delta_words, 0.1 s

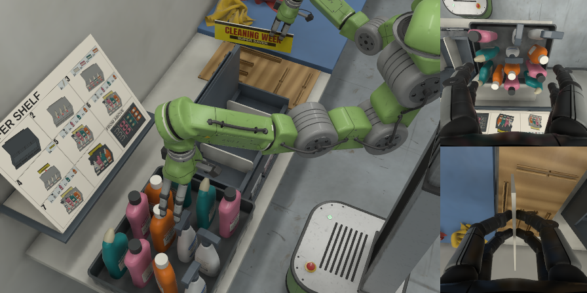R 211 1169 1425, -26 96 8, -27 1 -96, 0, tips 19 -7 146, 18 8 146, -18 8 146, -18 -7 146. L -80 965 614, 0 100 0, -43 0 -90, 126, tips 18 74 147, 18 -74 147, -18 -74 147, -18 74 147. Base. Camera 1311, 0 79 61, 100 0 0

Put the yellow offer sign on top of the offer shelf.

R left 28 up 49 near 28 ccw 11t500514492i500478489m500479489r500520489 L right 0 B500500500
